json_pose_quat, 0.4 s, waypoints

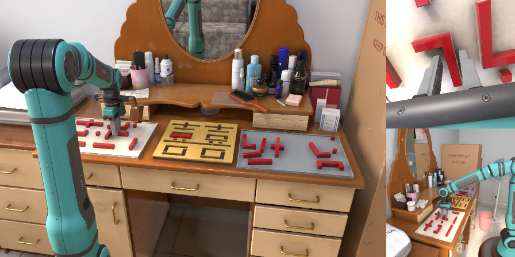R 616 68 28, 0 0 -100, 100 -6 0, 26. Camera -554 -416 696, 87 12 -48, 13 -99 -2
{"arm": {"position": [0.616, 0.068, 0.028], "rotation": [0.001, -0.728, -0.686, 0.001], "gripper": 0.026}}

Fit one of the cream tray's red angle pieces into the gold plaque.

{"arm": {"rotation": [-0.002, -0.728, -0.686, -0.002], "gripper": 0.000}}
